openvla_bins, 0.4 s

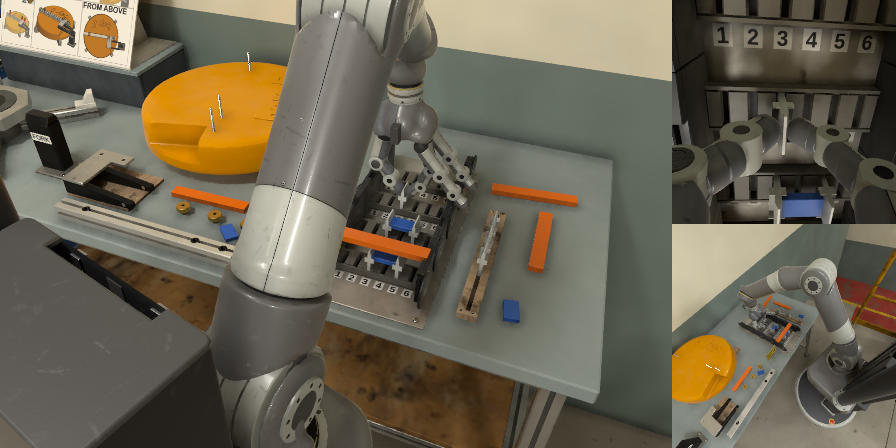R 129 -73 1061, 7 79 60, 92 18 -34, 4, tips 0 -15 176, 30 115 165, 0 12 179, -30 114 166. Base. Camera 672, 0 -78 -63

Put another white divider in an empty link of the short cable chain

128 128 128 128 128 128 19 128 124 128 128 129 127 128 131 128 128 129 127 128 128 128
